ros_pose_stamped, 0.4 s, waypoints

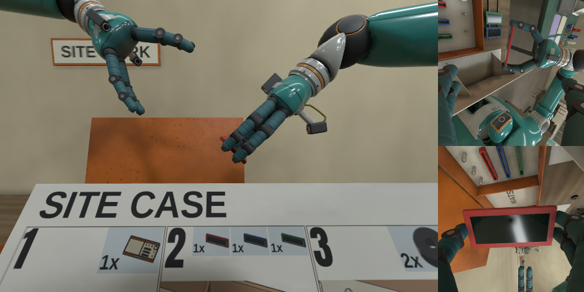R 478 -35 283, 11 70 -70, -99 17 1, 105, tips 0 -62 146, 12 60 147, -12 60 147. L 485 110 411, -10 -75 -65, 6 -66 75, 126, tips 0 75 145, 12 -74 147, -12 -74 147. Base. Head 0 5. Camera 200 0 306, 100 0 -9, 0 -100 0
right_pose: {position: {x: 0.4781, y: -0.0349, z: 0.2830}, orientation: {x: -0.594, y: 0.706, z: 0.253, w: 0.291}}
right_gripper: {position: 0.1053}
right_thumb: {thumb_x: 0.0000, thumb_y: -0.0623, thumb_z: 0.1460}
right_index: {index_x: 0.0115, index_y: 0.0601, index_z: 0.1473}
right_middle: {middle_x: -0.0115, middle_y: 0.0601, middle_z: 0.1472}
left_pose: {position: {x: 0.4850, y: 0.1096, z: 0.4110}, orientation: {x: 0.908, y: 0.005, z: -0.057, w: 0.414}}
left_gripper: {position: 0.1261}
left_thumb: {thumb_x: 0.0000, thumb_y: 0.0751, thumb_z: 0.1454}
left_index: {index_x: 0.0115, index_y: -0.0741, index_z: 0.1465}
left_middle: {middle_x: -0.0115, middle_y: -0.0741, middle_z: 0.1465}
base: {forward: 0.0000, left: 0.0000, turn_left: 0.000}
head: {pan: 0.002, tilt: 0.088}

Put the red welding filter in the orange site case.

right_pose: {position: {x: 0.4780, y: -0.0350, z: 0.2833}, orientation: {x: -0.594, y: 0.705, z: 0.253, w: 0.292}}
right_gripper: {position: 0.0904}
right_thumb: {thumb_x: 0.0000, thumb_y: -0.0516, thumb_z: 0.1473}
right_index: {index_x: 0.0115, index_y: 0.0519, index_z: 0.1483}
right_middle: {middle_x: -0.0115, middle_y: 0.0518, middle_z: 0.1482}
left_pose: {position: {x: 0.4962, y: 0.0538, z: 0.3641}, orientation: {x: 0.919, y: -0.069, z: -0.033, w: 0.388}}
left_thumb: {thumb_x: 0.0000, thumb_y: 0.0741, thumb_z: 0.1454}
left_index: {index_x: 0.0115, index_y: -0.0731, index_z: 0.1465}
left_middle: {middle_x: -0.0115, middle_y: -0.0731, middle_z: 0.1465}
base: {forward: -0.0001, left: 0.0001, turn_left: 0.000}
head: {pan: 0.002, tilt: 0.090}
